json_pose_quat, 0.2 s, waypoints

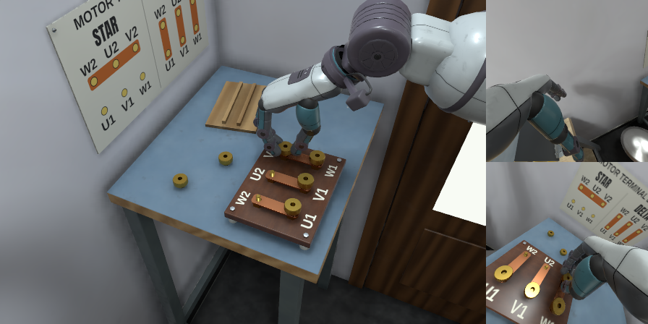R 699 -405 60, 1 1 -100, 100 5 1, 15, tips 19 41 153, 34 73 154, 9 78 155. L 825 151 330, 0 0 -100, -100 0 0, 119, tips 21 13 152, 30 -130 154, 6 -130 154. Base. Camera 518 105 570, 33 -62 -71, -90 -43 -4
{"right": {"position": [0.699, -0.405, 0.060], "rotation": [0.000, -0.691, -0.723, -0.004], "gripper": 0.015, "thumb": [0.019, 0.041, 0.153], "index": [0.034, 0.073, 0.154], "middle": [0.009, 0.078, 0.155]}, "left": {"position": [0.825, 0.151, 0.330], "rotation": [0.000, 0.707, -0.707, 0.000], "gripper": 0.119, "thumb": [0.021, 0.013, 0.152], "index": [0.030, -0.130, 0.154], "middle": [0.006, -0.130, 0.154]}, "base": [0.000, 0.000, 0.000]}

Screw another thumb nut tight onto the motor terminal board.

{"right": {"position": [0.700, -0.406, 0.061], "rotation": [-0.001, -0.790, -0.613, 0.000], "gripper": 0.000, "thumb": [0.025, 0.074, 0.140], "index": [0.031, 0.059, 0.149], "middle": [0.008, 0.059, 0.147]}}
